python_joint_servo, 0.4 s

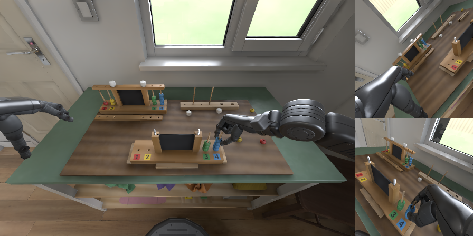R joints 87 70 -74 132 77 -55 52, 415 -151 113, -11 35 -93, 94 35 2, 9, tips 15 30 125, 15 63 126, 7 45 65, -10 42 58, -21 41 53. L joints 112 94 -69 133 97 -82 27, 355 333 223, 0 0 -100, -97 26 0, 96, tips 15 12 123, 21 -106 124, 4 -106 125, -13 -107 122, -28 -104 102. Torso joints 185. Base. Head 0 37. Camera 158 0 488, 69 0 -72, 0 -100 0
right.servo_j([1.525, 1.222, -1.299, 2.311, 1.338, -0.960, 0.908])
right.gripper.move(0.009)
right.move_thumb(0.015, 0.030, 0.125)
right.move_index(0.015, 0.063, 0.126)
right.move_middle(0.007, 0.045, 0.065)
right.move_ring(-0.010, 0.042, 0.058)
right.move_little(-0.021, 0.041, 0.053)
left.servo_j([1.961, 1.632, -1.203, 2.321, 1.686, -1.435, 0.473])
left.gripper.move(0.096)
left.move_thumb(0.015, 0.012, 0.123)
left.move_index(0.021, -0.106, 0.124)
left.move_middle(0.004, -0.106, 0.125)
left.move_ring(-0.013, -0.107, 0.122)
left.move_little(-0.028, -0.104, 0.102)
torso.move(0.185)
base.move(0.000, 0.000, 0.000)
head.move(-0.001, 0.647)

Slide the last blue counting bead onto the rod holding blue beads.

right.gripper.move(0.010)
right.move_thumb(0.015, 0.029, 0.125)
right.move_index(0.015, 0.064, 0.126)
